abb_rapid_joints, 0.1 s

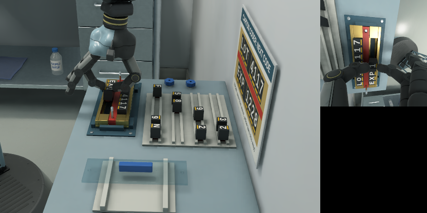R joints -47 50 -35 111 -141 -39 -50, 607 186 63, -10 -9 -99, -78 -61 13, 16, tips 0 -22 158, 30 95 176, 0 18 161, -30 108 171. Torso joints 628. Base. Camera 1296 -446 572, -54 66 -52, 77 64 2
MoveAbsJ [-47.2,50.3,-34.7,111.0,-141.1,-38.9,-50.2], vmax, fine, tool0;
g_MoveTo 16.2;
Set_thumb [0.0,-21.5,158.0];
Set_index [30.3,95.4,175.8];
Set_middle [0.0,17.9,160.5];
Set_ring [-30.3,107.7,170.5];
Set_torso [628.2];
Set_base [0.0,0.0,0.0];

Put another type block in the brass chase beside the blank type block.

MoveAbsJ [-47.0,50.7,-34.4,110.9,-140.9,-38.6,-50.4], vmax, fine, tool0;
g_MoveTo 1.2;
Set_thumb [0.0,-16.7,155.2];
Set_index [30.3,94.2,175.9];
Set_middle [0.0,9.9,156.9];
Set_ring [-30.3,108.6,169.9];
Set_base [0.2,0.0,0.0];
